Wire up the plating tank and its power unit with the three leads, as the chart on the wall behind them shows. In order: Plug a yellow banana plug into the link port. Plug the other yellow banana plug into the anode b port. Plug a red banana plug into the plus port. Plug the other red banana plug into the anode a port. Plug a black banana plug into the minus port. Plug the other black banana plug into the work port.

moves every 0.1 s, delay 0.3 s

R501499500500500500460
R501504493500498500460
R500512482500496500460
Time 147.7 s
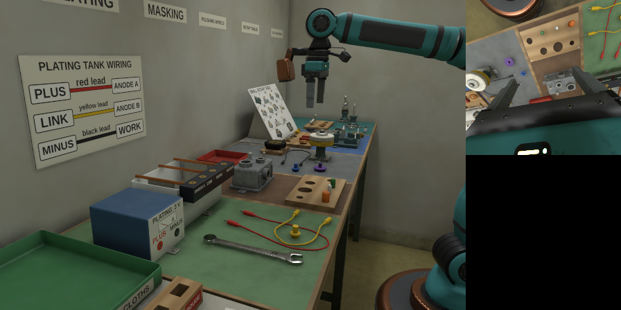C516 R565535517500600500453500412110

R500522466500488499460
R500531452500478498466
R499539442501468497500
R499543435501461497500
R499546432501457496500
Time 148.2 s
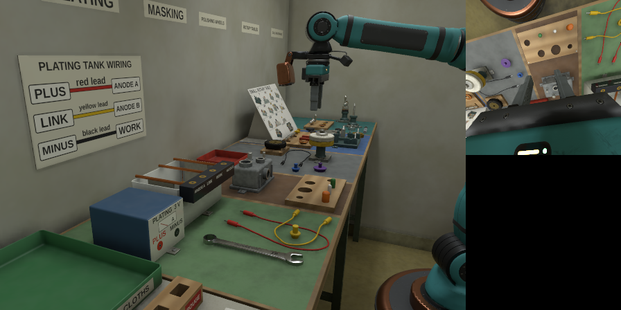C516 R565539512501600500458500409033

R499547431500456496500
R499548430500455496500
R499548430500455496500
R499548430500455496500
R499548430500454496500
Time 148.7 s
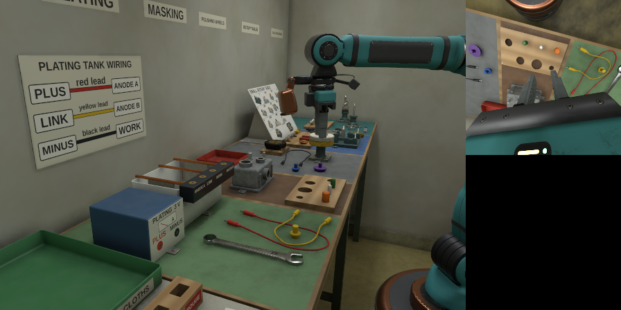C516 R564556488505600503507503400030

R499550436500456496500
R500554445500459496500
R500553459500467497500
R501549474500477498500
R502539486499487499500
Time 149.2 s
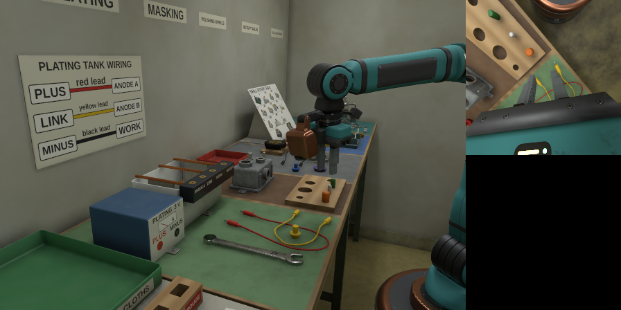C516 R563574463507599508561502421030

R502529495
R502519498
R501511500
R501506500
hold
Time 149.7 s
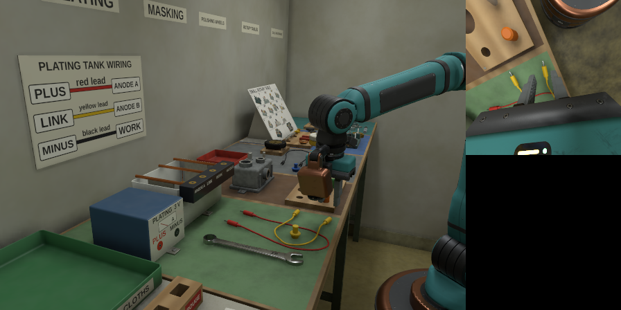C516 R563590454508599510579500439030

hold
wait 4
R502497501
hold
hold
hold
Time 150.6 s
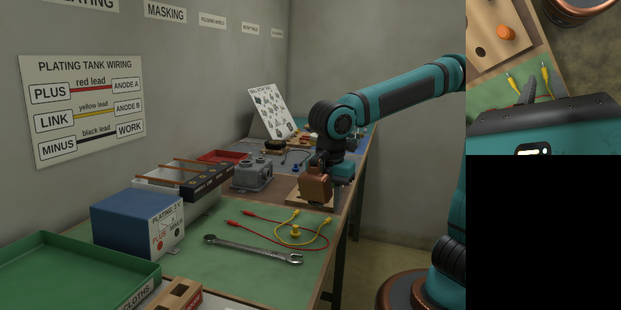C516 R563593454507599509579500439030

hold
R500511498501502500500
R499522496501503499500
R499528496
R499526497
R501518499
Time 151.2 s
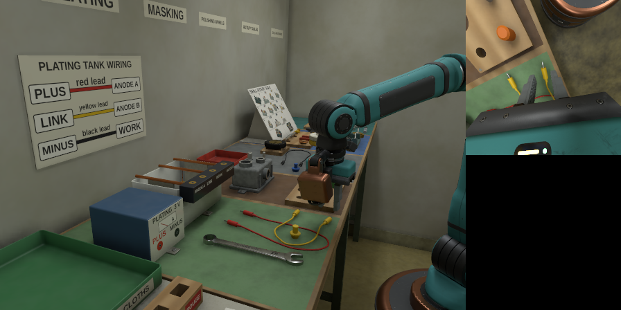C516 R563594454508599510578500438030

R501512500
hold
hold
hold
R502499501500500501470
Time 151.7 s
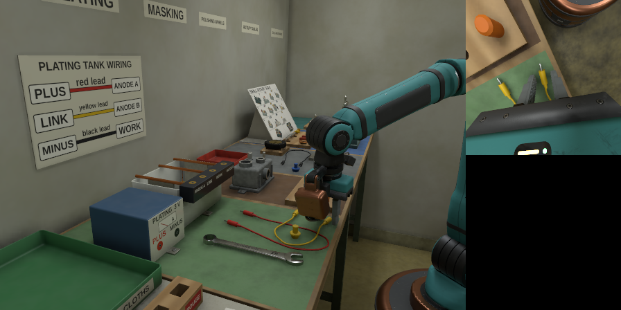C516 R562602453509599510577500437030

hold
hold
hold
hold
hold
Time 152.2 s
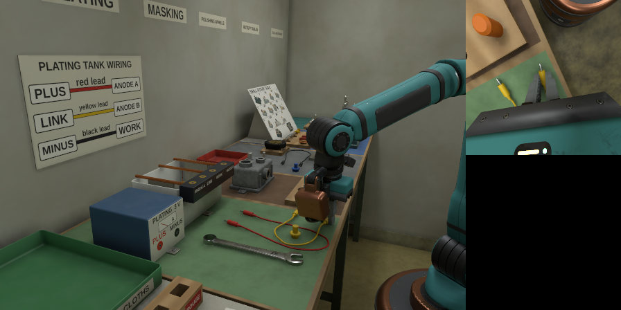C516 R562603453508599510577500437010

R501484500500501500500
R500467500500503503500
R498447500501509510500
R495434499502516520500
R489429495503523528500
R482429490503528534500
R471435483503530537500
